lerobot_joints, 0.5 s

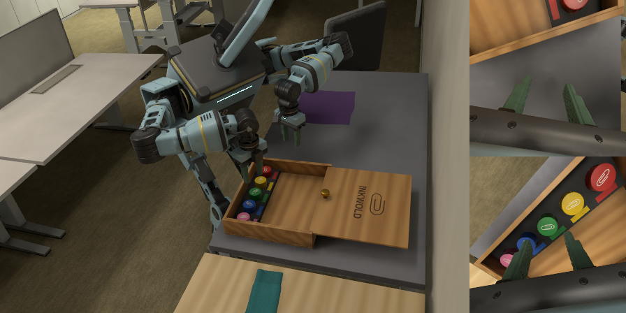R joints 134 41 -91 106 99 -93 61, 506 -182 119, -1 0 -100, -6 100 0, 49. L joints 144 23 -100 111 -75 82 -1, 440 53 113, 1 1 -100, -100 -6 -1, 49. Torso joints 285. Base. Camera 1469 -824 1017, -70 42 -57, 59 80 -13
{"right_j1.pos": 134.3, "right_j2.pos": 40.9, "right_j3.pos": -90.8, "right_j4.pos": 105.7, "right_j5.pos": 99.0, "right_j6.pos": -93.5, "right_j7.pos": 61.5, "right_grip.pos": 45, "left_j1.pos": 143.7, "left_j2.pos": 22.7, "left_j3.pos": -100.2, "left_j4.pos": 111.1, "left_j5.pos": -74.8, "left_j6.pos": 82.0, "left_j7.pos": -1.0, "left_grip.pos": 45, "t1.pos": 285.2, "forward.pos": 0.0, "left.pos": 0.0, "turn_left.pos": 0.0}

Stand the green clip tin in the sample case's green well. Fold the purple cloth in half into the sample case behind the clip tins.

{"right_j1.pos": 134.4, "right_j2.pos": 40.8, "right_j3.pos": -90.8, "right_j4.pos": 106.0, "right_j5.pos": 99.0, "right_j6.pos": -93.5, "right_j7.pos": 61.9, "right_grip.pos": 45, "left_j1.pos": 143.7, "left_j2.pos": 23.1, "left_j3.pos": -100.2, "left_j4.pos": 111.6, "left_j5.pos": -74.9, "left_j6.pos": 81.9, "left_j7.pos": -0.9, "left_grip.pos": 45, "t1.pos": 285.2, "forward.pos": -7.4, "left.pos": 5.8, "turn_left.pos": 2.7}
